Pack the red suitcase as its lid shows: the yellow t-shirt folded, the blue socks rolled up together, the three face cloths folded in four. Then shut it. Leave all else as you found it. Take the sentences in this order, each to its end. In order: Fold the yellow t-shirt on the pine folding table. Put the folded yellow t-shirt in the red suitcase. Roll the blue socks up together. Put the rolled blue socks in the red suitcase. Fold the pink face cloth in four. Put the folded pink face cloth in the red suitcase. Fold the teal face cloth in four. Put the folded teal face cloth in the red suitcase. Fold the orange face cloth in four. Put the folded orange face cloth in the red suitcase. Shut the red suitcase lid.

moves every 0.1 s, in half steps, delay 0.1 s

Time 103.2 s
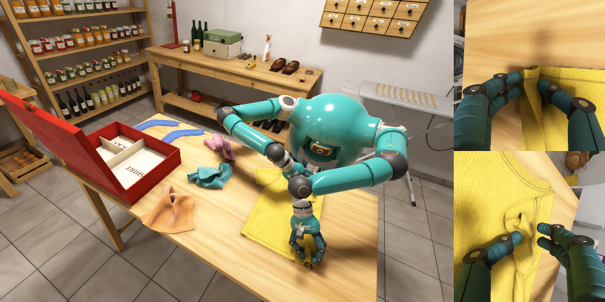C538 R596668409571571496571429496021t500481645i512519647m488519647e506623468 L578669334523584451419544538022t500520645i512481646m488481646e636607379

R497498501501500512500e507474490 L497500501506500507500t500501500
R497500501500500513500 L497498501506502507500
R497500501500500515500 L497498501507502508500
R496500503501500516500 L497500501507500508500
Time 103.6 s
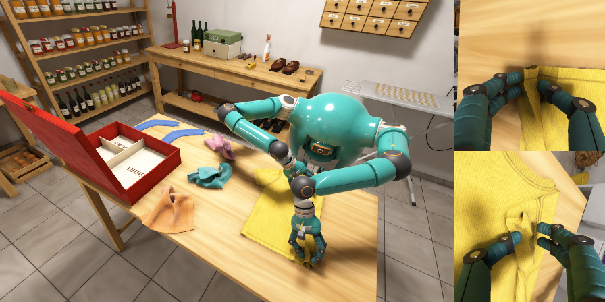C538 R595668409564577496577436495021t500481645i512519647m488519647e507618467 L577669335518587454417539540023t500520645i512481646m488481646e638607378

R496498500502500514500 L497500501507500508500
R494500499502500514500 L496500503507502508500
R493500501501500516500 L495498502507502508500
R493500501500500515500 L495498502507502510500
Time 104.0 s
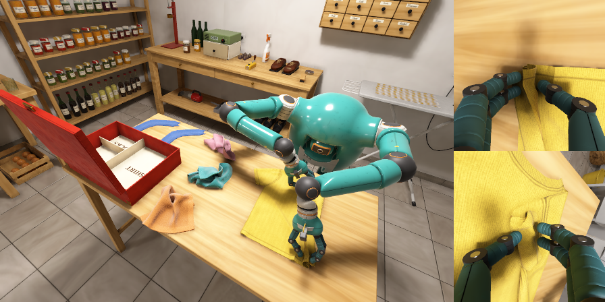C538 R593668410555584497583445494021t500481645i512519647m488519647e509615464 L576669335513590459415532543023t500520645i512481646m488481646e640607376

R493500501500500515500 L494500504507500510500
R492500503501500516500 L494500504507500508500
R492500503502500514500 L494500504507502508500
R491500500502500514500 L494500504507502508500
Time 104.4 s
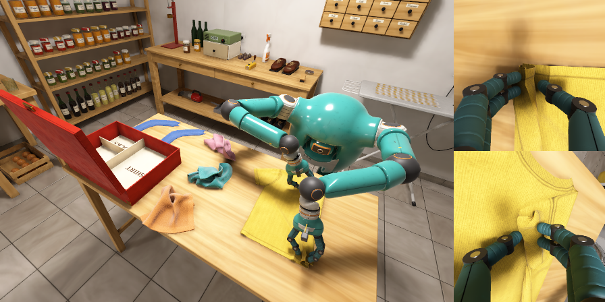C538 R591668410545589497589455494021t500481645i512519647m488519647e510611462 L575669336507593464414524545023t500520645i512481646m488481646e642607375

R491500500500500515500 L494500504507500508500
R490500502500500515500 L494500504507500508500
R490500502501500516500 L494500504508502506500
R490500502502500514500 L491500505506502505500
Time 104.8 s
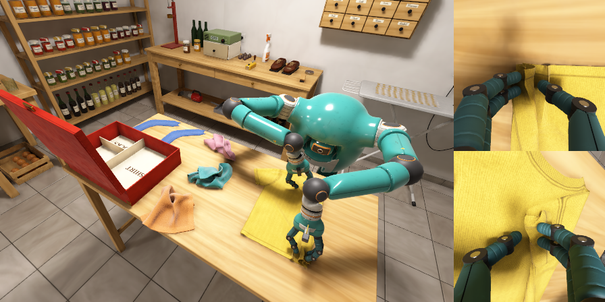C538 R589669410535594497594465494021t500481645i512519647m488519647e512608460 L573669337501595469413516547023t500520645i512481646m488481646e644607374

R490502502502500514500 L491500505507500503500
R488502503501500516500 L490500507509500504500
R486502502501500516500 L490500507509500504500
R486500502500500513500 L489500506507500503500
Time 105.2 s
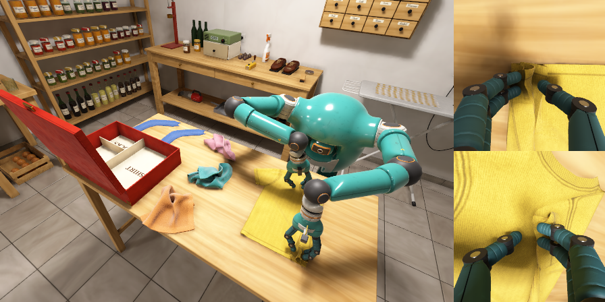C538 R586669411524597498597476493021t500481645i512519647m488519647e514605458 L571669338498597475413511548023t500520645i512481646m488481646e644608374

R486500502500500513500 L488500508508500502500
R483502503501500516500e510484493 L487500509508502502500
R483502503501500516500e511478494 L487502509507502503500
R483502503501500516500e509482495 L488502508507500503500
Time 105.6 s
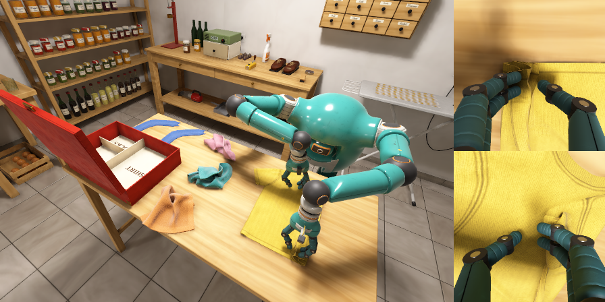C538 R583670411513599499599487493021t500481645i512519647m488519647e516602457 L568669340496598481413506549023t500520645i512481646m488481646e642610375

R481500502502500514500e506488496 L485500508509500504500
R480502504500500513500e504496497 L485502508509500504500
R483502503501500512500e504496497 L489502506505500503500
R488502501500500509500 L491500505504500502500
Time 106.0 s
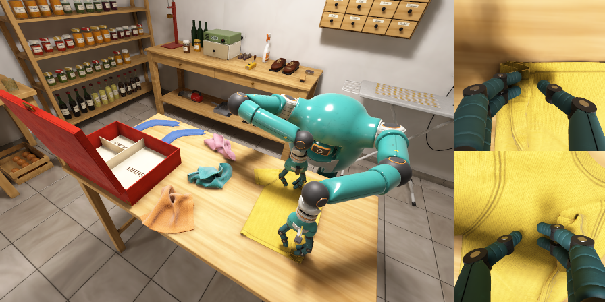C538 R578670412502600500600498493021t500481645i512519647m488519647e518599456 L565669342493599487413501549023t500520645i512481646m488481646e639612376

L496500505
hold
R500500500
hold
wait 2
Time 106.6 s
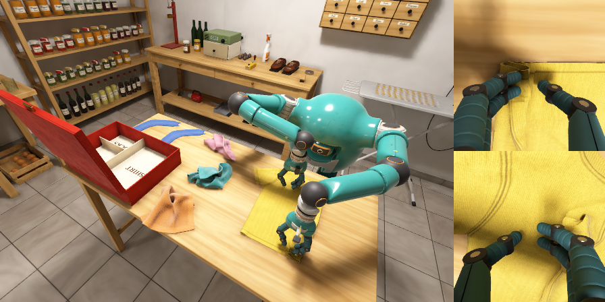C538 R577670412500600500600500493021t500481645i512519647m488519647e518599456 L565669343493599488413500549023t500520645i512481646m488481646e639612376

hold
Lm500501501
R495494496500504500500t500504500i500494500m500495500 L501498498503500499500t500495500i500504500m500505500
R486482487500510500500 L504490495506500501500
R475470473500518500500t500504501m500495500 L508482493512500503500t500495500m500506500
R467466462502524501500t500505499i500496499m500496499 L511478490516500503500t500495500i500504500m500505500
R462472454502524501500t500501500i500499500m500499500 L511482490516502503500t500495500i500504500m500505500
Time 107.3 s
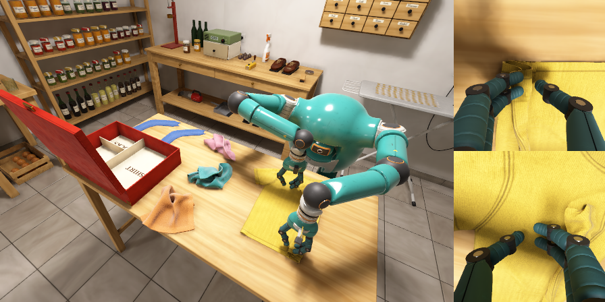C538 R574666409500600500599500486012t500484645i512513647m488514647e518598456 L565667342492599492413497549014t500516645i512484646m488485647e638612376

R458484447500522500500 L508492493512502503500i500504501
R458496443500518500500i500501500e508502488 L508498493505500503500i500504500
R458502439500516500500e513502482 L505500494503500504500t500496499i500502499m500503499
R460502435498514499500 L505500494503500504500t500499500i500502500m500501500
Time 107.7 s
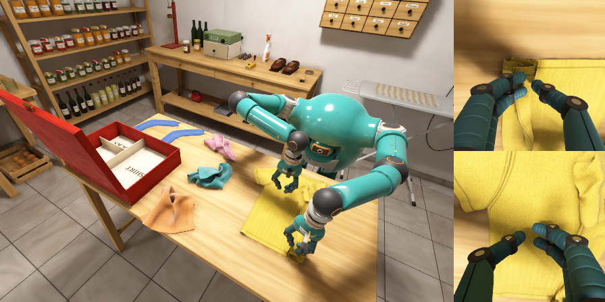C538 R566663398500600501595500470010t500486645i512512647m488513647e519598455 L567665340490600501414491550005t500511645i512488647m488490647e638612377

R459504432498514499500 L506502496505500504500
R460506430499514502500 L504502497505500504500
R460506429499514502500 L504502495503500504500t500501500
R460506430499514502500 L504502495503500504500
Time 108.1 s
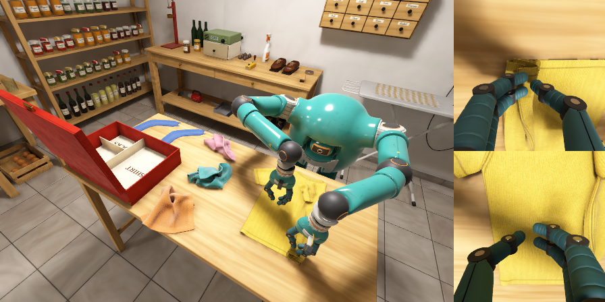C538 R557663384500600501592500460010t500486645i512513647m488513647e522601449 L568665340487599504414487549002t500510645i512490647m488491647e640613375

R461508433497514501500e533514462 L504502497505500504500
R463512437498512499500e537512462 L503506499503500504500
R465522437 L503512499
R468530445496502498500 L502514501
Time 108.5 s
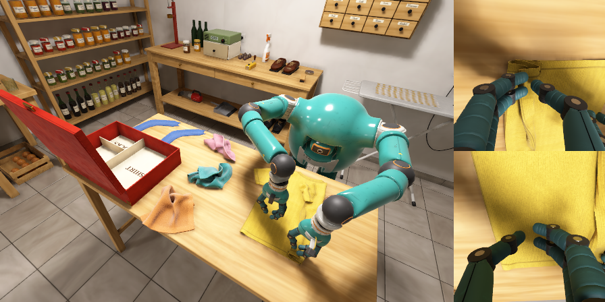C538 R548665369501600501587500451010t500486645i512513647m488513647e530604441 L569666339484599506414483549003t500510645i512490647m488491647e642613374

R475530460 L501514498
R484520473 L500510500
hold
R499502497
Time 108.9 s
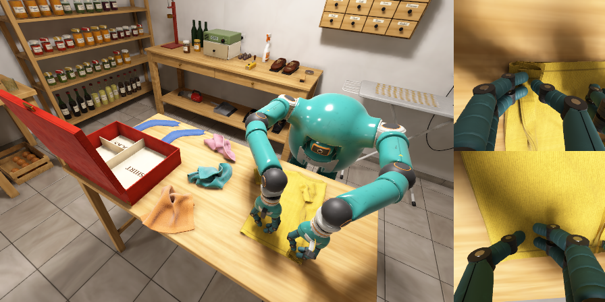C538 R543671360501600500587499450010t500486645i512513647m488513647e537611434 L569669339484599506414483549003t500510645i512490647m488491647e643615373

L500500500
hold
hold
hold
R500504500
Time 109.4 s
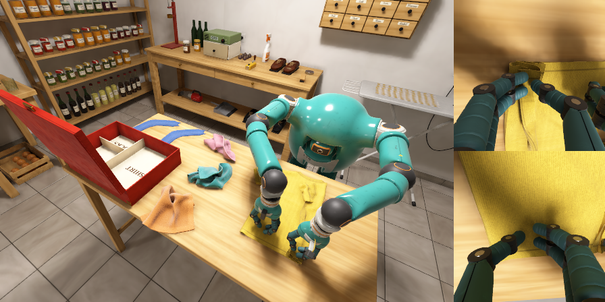C538 R543672360501600499587499450010t500486645i512513647m488513647e537611434 L569669339484599506414483549003t500510645i512490647m488491647e643615373

R500508500
R500510500
R500508500
R500508500
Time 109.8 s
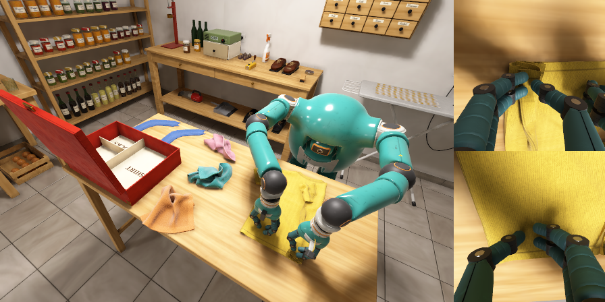C538 R543673360501600499587499450010t500486645i512513647m488513647e536611434 L569669339484599506414483549003t500510645i512490647m488491647e643615373

R500510500
R500510500
R500510500
hold
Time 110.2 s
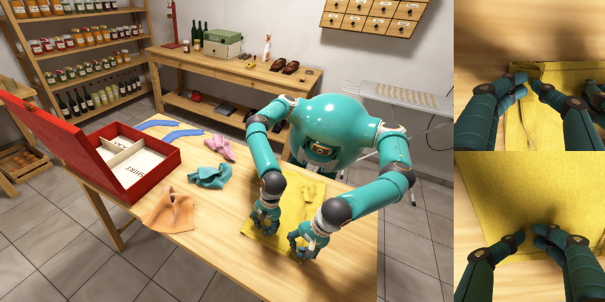C538 R543674360501600499587499450010t500486645i512513646m488513646e536612434 L569669339484599506414483549003t500510645i512490647m488491647e643615373

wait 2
R500512500
L498502499
R500510500t500500501 L498504499
Ri500501501
L501504498
L500504500
